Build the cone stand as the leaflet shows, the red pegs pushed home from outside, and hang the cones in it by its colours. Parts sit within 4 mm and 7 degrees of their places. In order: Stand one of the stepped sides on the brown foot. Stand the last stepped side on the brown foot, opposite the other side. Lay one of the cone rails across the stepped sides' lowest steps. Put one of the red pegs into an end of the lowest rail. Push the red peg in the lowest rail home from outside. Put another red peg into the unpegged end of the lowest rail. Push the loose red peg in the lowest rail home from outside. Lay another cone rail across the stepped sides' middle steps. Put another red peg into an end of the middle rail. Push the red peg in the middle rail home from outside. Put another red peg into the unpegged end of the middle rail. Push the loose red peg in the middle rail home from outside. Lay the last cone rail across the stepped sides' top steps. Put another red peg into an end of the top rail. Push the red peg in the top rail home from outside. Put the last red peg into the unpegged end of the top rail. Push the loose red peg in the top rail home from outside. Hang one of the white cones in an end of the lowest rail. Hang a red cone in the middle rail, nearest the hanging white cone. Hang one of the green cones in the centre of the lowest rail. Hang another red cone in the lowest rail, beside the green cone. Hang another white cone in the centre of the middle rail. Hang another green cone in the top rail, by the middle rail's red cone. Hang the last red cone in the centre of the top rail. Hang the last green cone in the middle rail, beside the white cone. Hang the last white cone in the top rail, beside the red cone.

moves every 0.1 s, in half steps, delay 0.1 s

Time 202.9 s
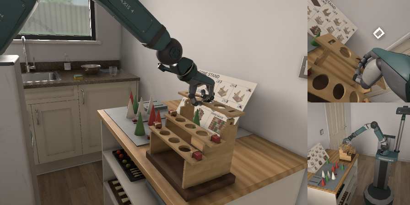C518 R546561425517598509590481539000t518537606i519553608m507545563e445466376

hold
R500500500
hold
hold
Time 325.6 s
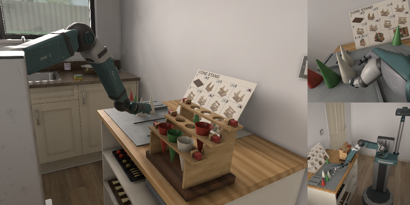C518 R488608534486557581599500517034t515513624i515581626m507543574e439509441

hold
R499508512500498498500
R496520524
R494526532500496500500
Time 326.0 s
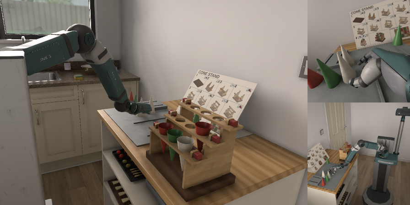C518 R488609536486557581598500517034t515513624i515581626m507543574e439510442

R494524534
R495522530500496500500
R494518525
R496510516
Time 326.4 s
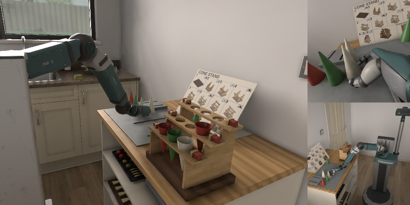C518 R487614542484557580598500520034t515513624i515581626m507543574e439517445

R499504504
hold
Rt500505501i500495500
hold
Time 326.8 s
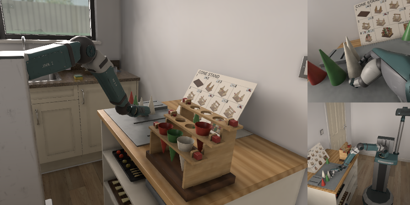C518 R486615543484557580598500520034t515513624i515581626m507543574e438520445

Rt500505500i500495500
Rt500501500i500498500
Rt500501499i500497499m500500499
R500496500m500500498
R500492500t500503500
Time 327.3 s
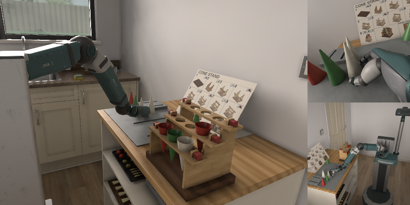C518 R486615543484557580598500520029t515516625i515577626m507543574e438519445

R500478500t500503500m500500498
R500462500
R500434500
R500412500
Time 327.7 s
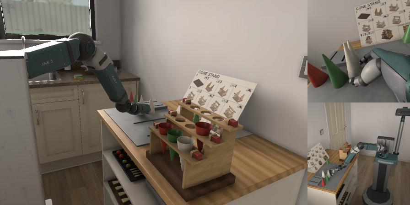C518 R486611543484557580598500520029t515516625i515576625m507544572e438516445

R500398500
R498402500
R498422500
R498446501
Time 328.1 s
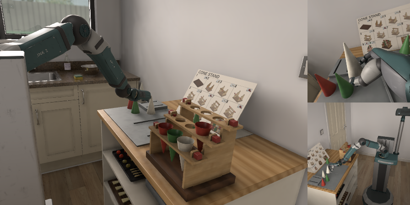C518 R487591543484557580598500520029t515516625i515576625m507544571e435501440

R500472502
hold
hold
hold
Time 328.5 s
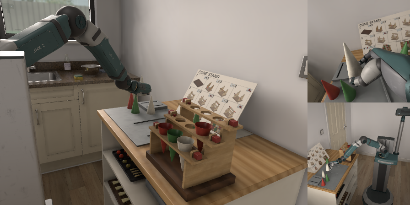C518 R486584543484557580598500520029t515516625i515576625m507544571e434497438

hold
hold
hold
R498500501
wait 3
R505494489494500499500
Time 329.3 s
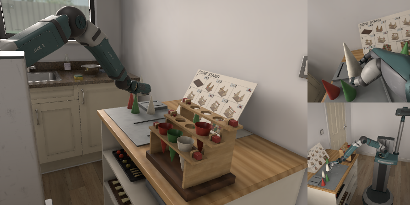C518 R486584543483557580598500520029t515516625i515576625m507544571e434497438

R512488476484498496500
R522476458473494493500
R531468442461490491500
R535464430454486487500
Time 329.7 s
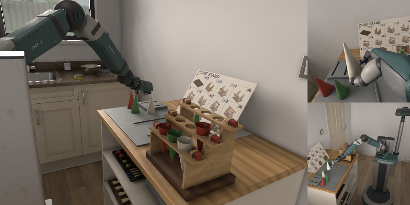C518 R490581537484569571597499523029t515516625i515576625m507544571e434492435

R536462426452480486500
R538462427452474484500
R538462427451468482500
R538464427454462479500
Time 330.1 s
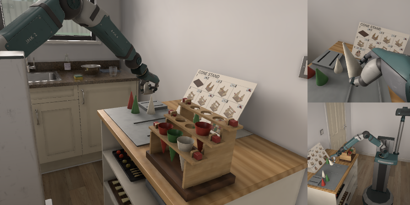C518 R497574520484590541592499539029t515516625i515576625m507544571e434483426

R536466426455456475500
R536466426458450471500
R536466426460446468500
R533468424464444462500
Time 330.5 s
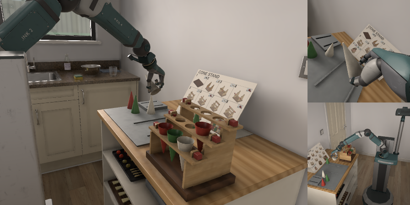C518 R505567504495600507574499567029t515516625i515576625m507544571e435478419

R531468421469446459500
R530470421473450458500
R530472419474454455500
R532476417478460454500
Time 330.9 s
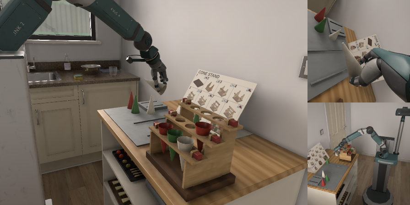C518 R513560487526596489543499590029t515516625i515576625m507544571e433472411

R533476415481466452500
R533478415485474451500
R533480415488480450500
R533482415488486450500
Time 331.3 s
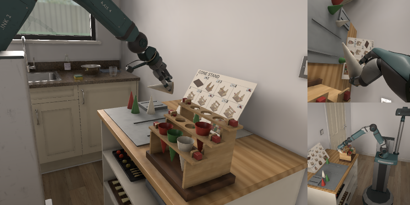C518 R521555469561579488521499598029t515516625i515576625m507544571e428465401

R535482414489490450500
R535484414489496450500
R537484414490500448500
R537484414492504449500
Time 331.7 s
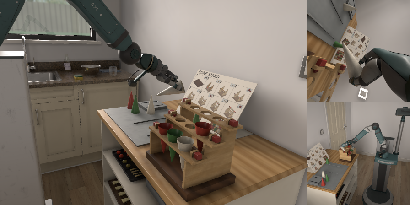C518 R528550454583554488515499599029t515516625i515576625m507544571e426462394

R539484415491506451500
R539484415489510450500
R541484417490512448500
R541486417488514450500
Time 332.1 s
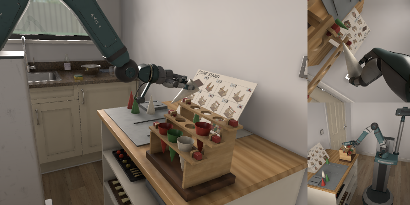C518 R537545435597516481519500598029t515516625i515576625m507544571e430463392

R540488421487516452500
R532502436491514461500
R523520454493512471500
R512546474496506485500
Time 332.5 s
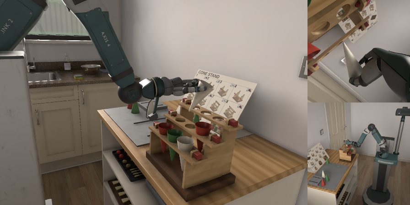C518 R544543420594484471529500596029t515516625i515576625m507544571e442470392

R500564492
R487566501
R480558507500498500500
R480548507500498500500
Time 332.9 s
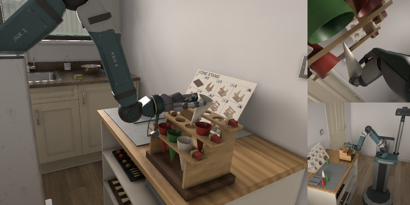C518 R543555418593479470530500595029t515516625i515576625m507544571e452479395

R484538506500498500500
R491522504
R495508503
R495496503501500502500
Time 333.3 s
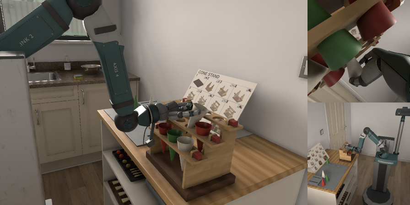C518 R540562420594479472529500596029t515516625i515576625m507544571e456484397

R491492502503498505500
R487490503502498507500
R487490503502498509500
R487490503502498509500
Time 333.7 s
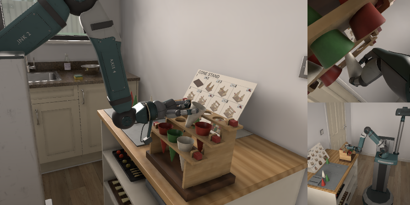C518 R539561420594482472528500596029t515516625i515576625m507544571e454482397

R487492503502498509500
R487490503502498509500
R487490503503498511500
R489492503503498511500
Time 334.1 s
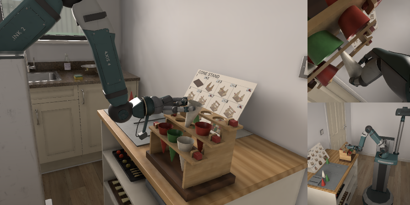C518 R536559421596490474527500596029t515516625i515576625m507544571e450477396

R489492503503498513500
R489494503504498515500
R489494503504498515500
R489494503504498515500
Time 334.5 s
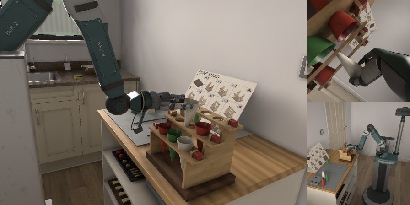C518 R534558421597499474526500597029t515516625i515576625m507544571e445472394

R489494503504500515500
R489494502504500515500
R491496502503500513500
R494498501
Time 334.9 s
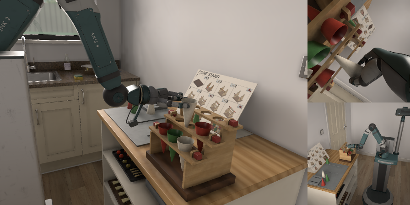C518 R531557422596512475525500597029t515516625i515576625m507544571e439468392

hold
hold
hold
R504512499
R508526500
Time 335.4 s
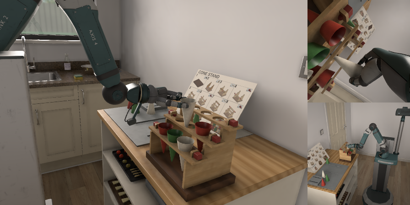C518 R530557422596513475525500597029t515516625i515576625m507544571e437467392

R515544499500502500500
R517554498500502498500
R515552497
R511542498
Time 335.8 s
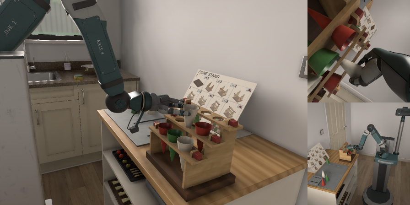C518 R533565422596513474526500597028t515517624i515576625m507544571e445472394

R504528499
R500520500
Rt500501500i500499500
R500504500t500499500i500501500
